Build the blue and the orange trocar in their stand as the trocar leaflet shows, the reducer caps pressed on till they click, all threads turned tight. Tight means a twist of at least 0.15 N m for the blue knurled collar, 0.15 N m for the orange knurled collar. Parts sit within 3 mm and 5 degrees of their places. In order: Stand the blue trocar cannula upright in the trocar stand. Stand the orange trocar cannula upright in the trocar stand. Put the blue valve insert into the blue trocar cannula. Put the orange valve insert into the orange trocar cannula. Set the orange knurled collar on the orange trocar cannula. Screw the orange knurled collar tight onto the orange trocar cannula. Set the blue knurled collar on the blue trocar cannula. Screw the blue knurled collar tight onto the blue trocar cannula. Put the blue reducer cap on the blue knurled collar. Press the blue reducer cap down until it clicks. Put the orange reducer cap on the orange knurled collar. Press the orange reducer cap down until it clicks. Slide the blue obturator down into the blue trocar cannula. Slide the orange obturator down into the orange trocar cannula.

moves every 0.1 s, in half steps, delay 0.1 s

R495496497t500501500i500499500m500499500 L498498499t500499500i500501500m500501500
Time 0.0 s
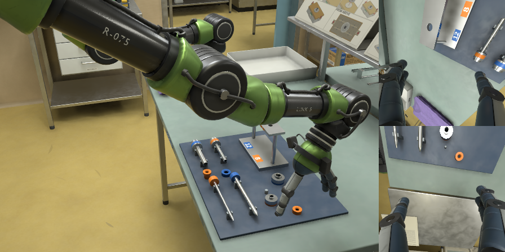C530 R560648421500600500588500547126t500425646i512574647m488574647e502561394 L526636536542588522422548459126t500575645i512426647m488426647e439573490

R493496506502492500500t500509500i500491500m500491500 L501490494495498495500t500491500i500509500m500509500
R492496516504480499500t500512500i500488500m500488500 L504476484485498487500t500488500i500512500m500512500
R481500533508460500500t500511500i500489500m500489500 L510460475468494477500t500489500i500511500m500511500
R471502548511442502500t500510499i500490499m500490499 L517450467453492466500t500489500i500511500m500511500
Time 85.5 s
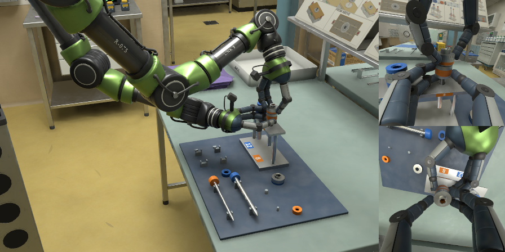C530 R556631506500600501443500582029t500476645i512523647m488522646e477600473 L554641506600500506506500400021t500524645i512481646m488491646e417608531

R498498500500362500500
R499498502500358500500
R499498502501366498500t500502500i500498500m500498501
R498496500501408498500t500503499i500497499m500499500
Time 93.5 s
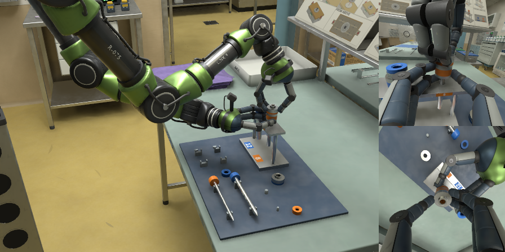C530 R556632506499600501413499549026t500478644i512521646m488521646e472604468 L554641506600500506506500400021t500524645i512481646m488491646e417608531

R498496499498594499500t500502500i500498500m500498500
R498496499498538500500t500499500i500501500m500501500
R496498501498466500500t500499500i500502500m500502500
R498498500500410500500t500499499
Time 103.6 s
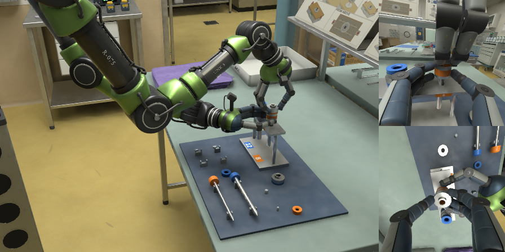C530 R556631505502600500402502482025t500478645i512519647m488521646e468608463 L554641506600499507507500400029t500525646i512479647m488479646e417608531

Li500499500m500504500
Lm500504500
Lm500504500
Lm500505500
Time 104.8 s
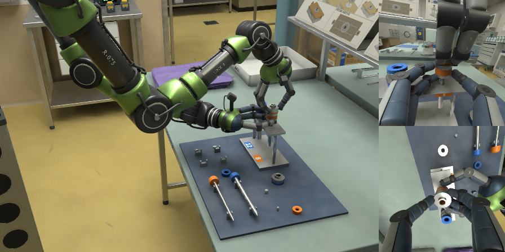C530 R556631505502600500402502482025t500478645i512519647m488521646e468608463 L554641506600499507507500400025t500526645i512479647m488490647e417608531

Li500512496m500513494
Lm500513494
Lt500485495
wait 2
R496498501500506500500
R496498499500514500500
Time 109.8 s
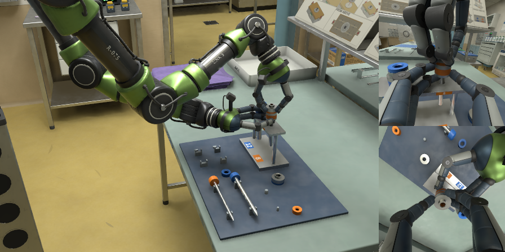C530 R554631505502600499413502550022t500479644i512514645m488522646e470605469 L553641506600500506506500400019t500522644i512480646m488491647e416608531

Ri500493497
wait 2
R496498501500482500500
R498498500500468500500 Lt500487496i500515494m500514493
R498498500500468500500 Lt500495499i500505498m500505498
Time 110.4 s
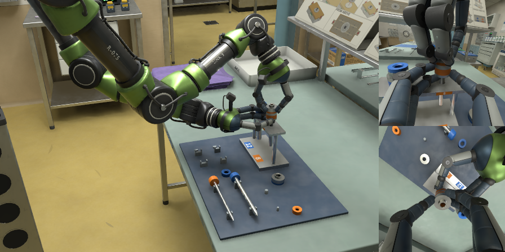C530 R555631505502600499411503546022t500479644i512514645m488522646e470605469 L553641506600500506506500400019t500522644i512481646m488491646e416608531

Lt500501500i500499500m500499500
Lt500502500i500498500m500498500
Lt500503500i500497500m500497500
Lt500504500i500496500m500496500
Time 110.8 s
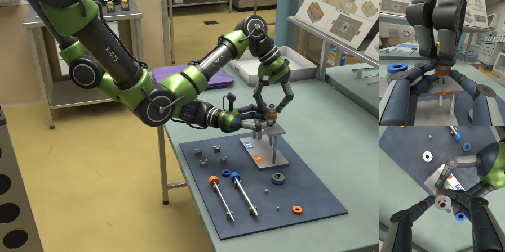C530 R555631505502600499407502537022t500480644i512514645m488522646e469606467 L553641506600500506506500400024t500524644i512478646m488489647e417608531

Rt500513495i500497499m500484494 Lt500509500i500493500m500484499
Rt500512496i500498499m500485495 Lt500506501i500493500m500481499
Lt500502501i500497500m500479499
R496496501 Lt500498501m500490500
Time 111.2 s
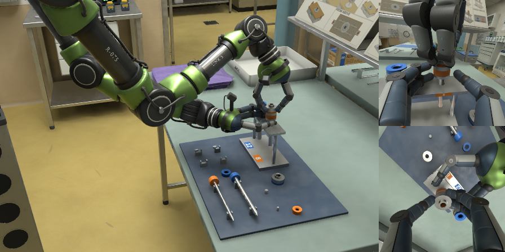C530 R555631505502600499407502536022t500480644i512515646m488523646e469606467 L554641506600500506506500400042t500532645i512471646m488474646e417608531

Lm500499500
Lm500504501
hold
hold
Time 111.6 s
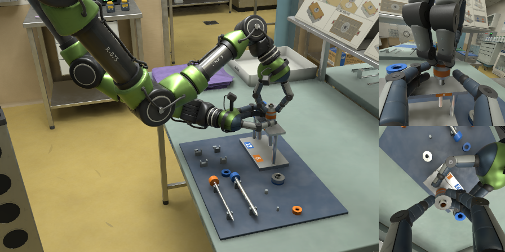C530 R555631505502600499407502536023t500480644i512516646m488523646e469606467 L554641506600500506506500400042t500529645i512471646m488470646e417608531

hold
R498498500500490502500
R500498498503476503500 L496500501
R501498498503458505500
R503498495503446505500
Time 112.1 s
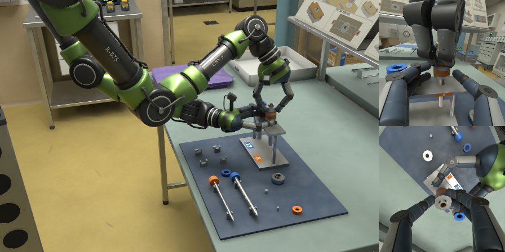C530 R555631505501600500405501532023t500480644i512516646m488523646e469606467 L554641506600500506506500400041t500529645i512471646m488471647e417608531

R505498497504438507500
R505498497506438507500
R505496497505448505500
R501496498505462503500
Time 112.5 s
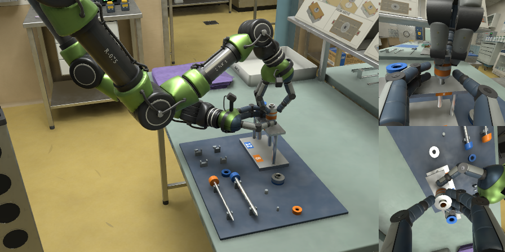C530 R556632504497600501400497499023t500480644i512516646m488523646e470607464 L553641506600500506506500400041t500529645i512471646m488471647e417608531

hold
R498498500
R498498500500498500500
hold
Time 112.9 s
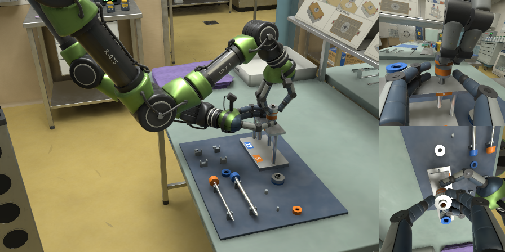C530 R556631504495600503402496482023t500480644i512516646m488523646e470607463 L554641506600500506506500400041t500529645i512471646m488471647e417608531

hold
hold
L498496499498498500500
Lt500496500i500504500m500504500
Lt500495500i500505500m500505500
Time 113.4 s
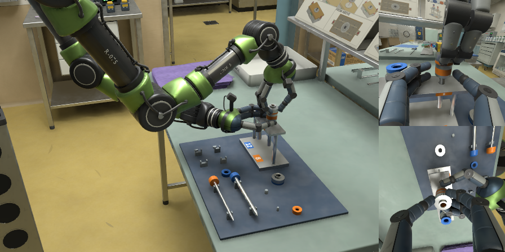C530 R556632504495600503402496482023t500480644i512516646m488523646e470607463 L554641506600500506506500400041t500529645i512471646m488471647e417608531

Lt500495500m500505500
Ri500497500m500483494 Lt500495500i500505500m500505500
Lt500498500i500505500m500505500
Lt500501500m500505500
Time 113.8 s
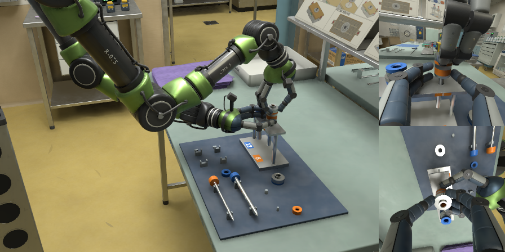C530 R556632504495600503402496482023t500480644i512516646m488523646e470607463 L554641506600500507507499400031t500524646i512476646m488477647e417608531

Lt500501500i500501500m500505500
Li500499500m500505500
Lm500505500
Lm500505500
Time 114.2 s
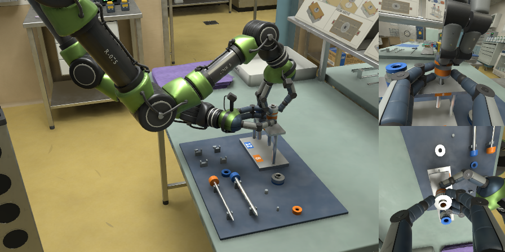C530 R557632504495600502402496482023t500480644i512516646m488523646e470607463 L554641506600500507507499400028t500525646i512478647m488483647e417608531

Lm500505500
Lm500505500
Lm500506500
Lm500506500
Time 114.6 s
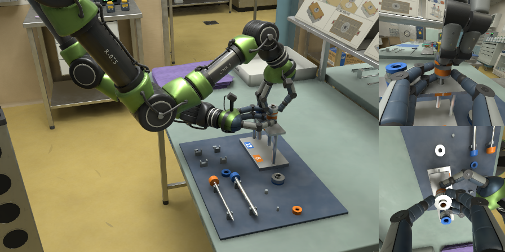C530 R557632504495600503402496482023t500480644i512516646m488523646e470607463 L554641506600500507507499400026t500525646i512477647m488488647e417608531

Lt500493498i500505499m500505498
Lt500487496i500509498m500507496
Lt500485495i500510497m500509495
Lt500489497i500507498m500509496
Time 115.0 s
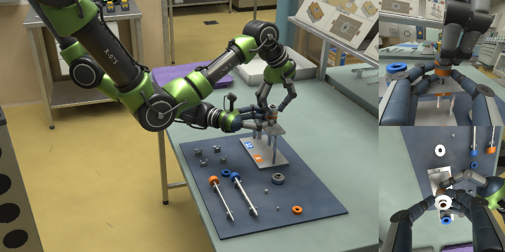C530 R556632504495600502402496482023t500480644i512516646m488523646e470607463 L554641506600500507507499400022t500524645i512479646m488489647e417608531

Lt500488496i500509497m500511495
Lt500486495i500511496m500512494
hold
Lt500485495m500513495
hold
R496496501500504500500
R496496501500512500500
R494496501500518500500
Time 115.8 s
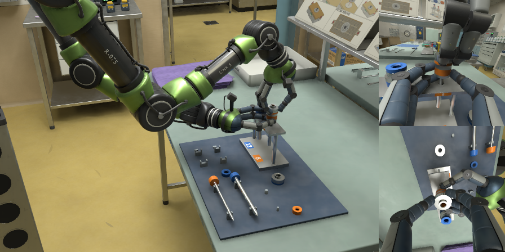C530 R556631504495600503402495483023t500480644i512516646m488523646e470607463 L554641506600500507507500400021t500522645i512480646m488489647e417608531

R494498499500522500500
R494498499500524500500
R494498499500524500500t500514495i500496498m500481493
R494498499500524500500t500516494i500494498m500480492
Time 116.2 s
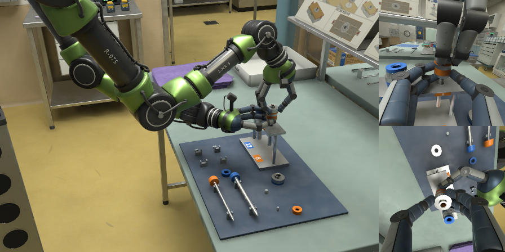C530 R556632504495600503400495495022t500480644i512515646m488523646e470607463 L553641506600500507507500400021t500522644i512480646m488489647e417608531

R494498501500524500500t500518493i500493497m500478491
R494496501500522500500 Lt500485495i500512496m500515493
R494496501500518500500t500519493i500493498m500477491 Lt500483494i500514495m500517492
R494496501500512500500 Lt500481493i500516494m500519490
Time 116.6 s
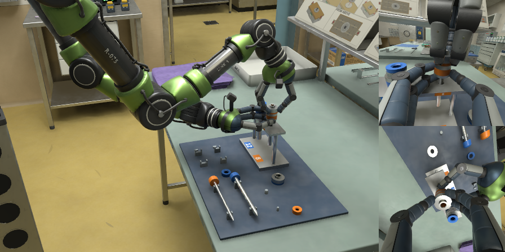C530 R556631504496600504401496510022t500480644i512514646m488523646e470607464 L553641506600500507507500400020t500522644i512479646m488489647e417608531

R496498499500510500500 Lt500480493i500517494
R496498499500508500500 Lm500519490
R496498499500508500500 L498498500t500486496i500513496m500515493
R496498501500510500500 Lt500487496i500512496m500514494
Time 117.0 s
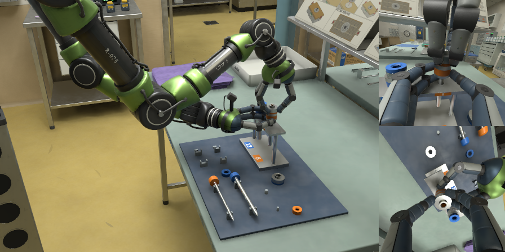C530 R556632504496600504401496514021t500480644i512514646m488523646e470607464 L554641506600500507507500400020t500522644i512480646m488489647e417608531

R496498501498516500500 Lt500485495i500514495m500516493
R496496501500518500500 Lt500482494i500515495m500517492
R496496501500516500500 Lt500484495i500514495m500516493
R496496501500512500500 Lt500487496i500512496m500514494
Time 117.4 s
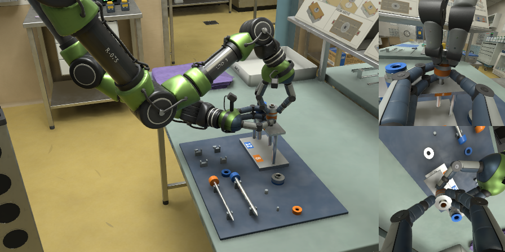C530 R555632504497600504403496522021t500480644i512514646m488523646e470606465 L554641506600500507507500400020t500522644i512480646m488489647e417608531

R496498501500510500500
R498498500500498500500
hold
hold
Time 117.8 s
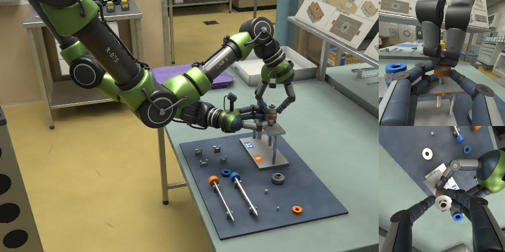C530 R555632504497600504403496525021t500480644i512514646m488523646e470606465 L554641506600500507507500400020t500522644i512479647m488489647e417608531

hold
hold
R494498499500506500500
R494496499500512500500
R494496499500516500500
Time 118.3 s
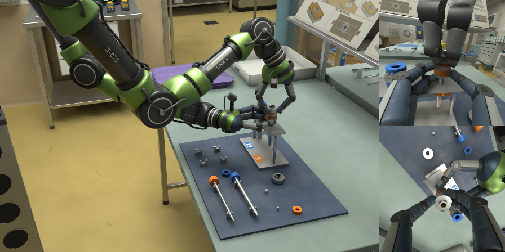C530 R555632504497600504403496524021t500480644i512514646m488523646e470606465 L554641506600500507507500400020t500522644i512479647m488489647e417608531

R494496499500518500500 Lt500486496i500514495m500515493
R494498499500518500500 L498498500500500500500t500484495i500516494m500517492
R494498501500520500500 Lt500487496i500513495m500515493
R496498501500520500500 Lt500485495i500515494m500516492
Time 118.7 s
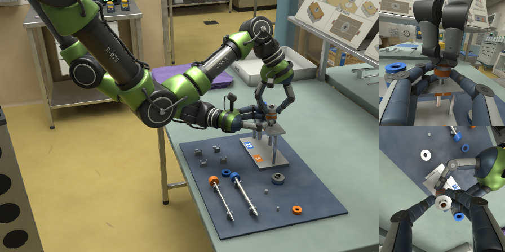C530 R555632504497600504406496533021t500480644i512514646m488523646e470606466 L554641506600500506506500400020t500522644i512479647m488489647e417608531

R496496501500518500500 Lt500487496i500514495m500515493
R496496501500512500500 Lt500488497i500513495
hold
hold
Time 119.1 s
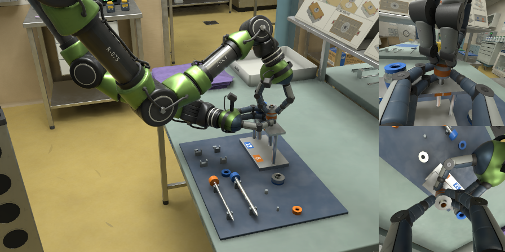C530 R555632504498600505409496542021t500480644i512514646m488523646e471606466 L554641506600500506506500400021t500522644i512479647m488489647e417608531

hold
R498498500500486500500 Lt500493498i500507498m500507497
R498498500500474500500 Lt500499500i500500501m500500501
R498498500500474500500 Lt500501500i500499500m500499500
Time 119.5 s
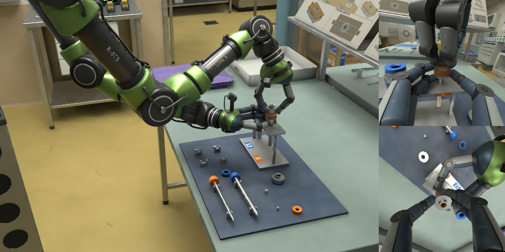C530 R555632504498600504408496539021t500480644i512514646m488523646e471606467 L554641506600500506506500400022t500522645i512479647m488489647e417608531

L494496501t500503500i500498500m500498500
R498496500500494502500t500513496i500498499m500480492 L490496500t500504500i500496499m500497499
R500498500499498504500t500512497i500499500m500481493 L482496500t500508500i500492499m500488499
R502500500499500506500 L471498499i500495500m500483499
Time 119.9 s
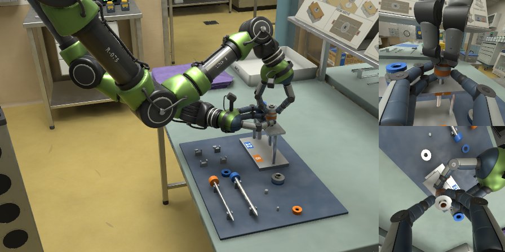C530 R555632504497600504405496530022t500480644i512515646m488523646e470606466 L553641506600500507507500400028t500526645i512476647m488486647e417608531

R500504502498502507500t500513496m500482493 L461498499t500503500i500497500m500481499
R499510502 L452498499t500499500m500491500
R497518503499500502500 L448496498m500499500
R496520501 L450496498
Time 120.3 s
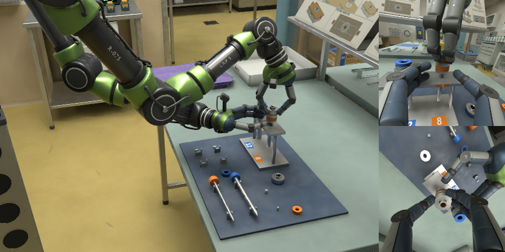C530 R556633504493600503405493531022t500480645i512515647m488523646e472605466 L547641505600500507507500400043t500530645i512472647m488469646e410611531

R496520501 L456496498
R498514499 L469498499
R498508500 L480498501
hold
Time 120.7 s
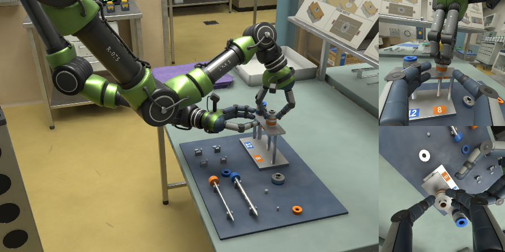C530 R556636504493600503405493531022t500480645i512515647m488523646e471605466 L541641505600500507507500400041t500529645i512472647m488471646e403614532

hold
R496498501 L496498501
hold
hold
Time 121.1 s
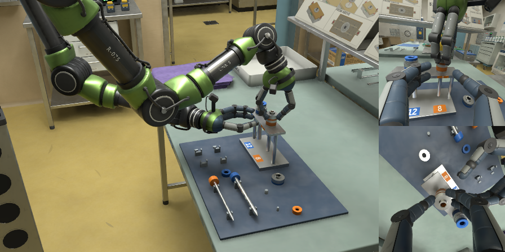C530 R556637504493600503405493531022t500480645i512515647m488523646e471605466 L540641505600500507507500400041t500529645i512472647m488471646e401614532

Rt500507498m500491497 L472498505500502500500t500502501i500498500m500499501
Rt500500501i500499500m500499500 L451496518500506500500
Rt500498500i500502500m500501500 L442494557500514500500m500499500
R496496501t500497500i500503500m500502500 L453488600500522498500t500501500
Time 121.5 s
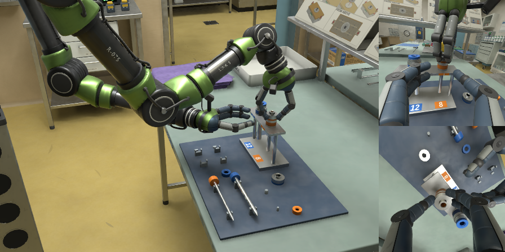C530 R556637504493600503405493531024t500479645i512516647m488524646e471606466 L536641506600501505505500400044t500531646i512470647m488470647e398615533

R498492500t500497500i500505500m500503500 L477490640500530498500
R498488500t500492500i500512500m500507500 L499494657500532500500
R500476500i500511500m500506500 L517500663500532500500
R500464498t500497500i500507500m500501500 L527506654500530500500
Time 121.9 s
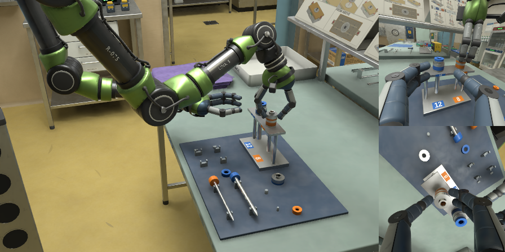C530 R555636504493600503405493531036t500473645i512523647m488529647e472605466 L532640528599500488488500401045t500532646i512470647m488470647e394616539

R499446488t500497500i500506500m500501500 L526512623500526500500
R499440471500498498500 L520518588500520500500
R500466442499494496500 L509514545
R504504415499492494500i500501500 L502506518
